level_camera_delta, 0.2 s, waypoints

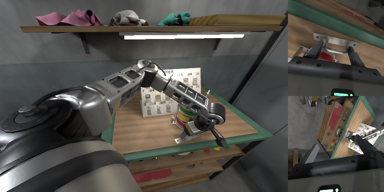R 309 87 -162, -26 85 46, -66 -50 55, 110. L 235 452 291, -7 97 23, -96 0 -28, 74. Base. Head 49 35. Camera 1355, 0 58 81, 100 0 0

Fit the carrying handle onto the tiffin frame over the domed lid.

L500500500500500500480 B500500500 E500500
